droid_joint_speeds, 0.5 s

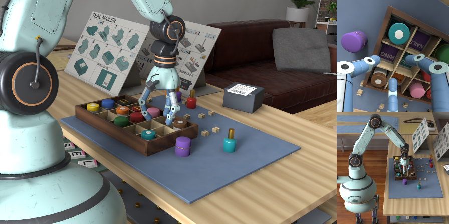R joints 83 24 118 18 38 -95, 30 -428 91, 1 0 -100, 100 -4 1, 52, tips 0 -34 146, 30 17 147, -30 17 146. Torso joints 188. Base. Camera -789 271 518, 70 -62 -36, -64 -76 6

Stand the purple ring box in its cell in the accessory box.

[0.37, 0.11, 0.00, 0.04, -0.03, -0.39, 0.63, 0.000, 0.000, 0.000, 0.000, 0.000, 0.000, 0.000, 0.000, 0.000, 0.000, 0.000, 0.000, 0.000]
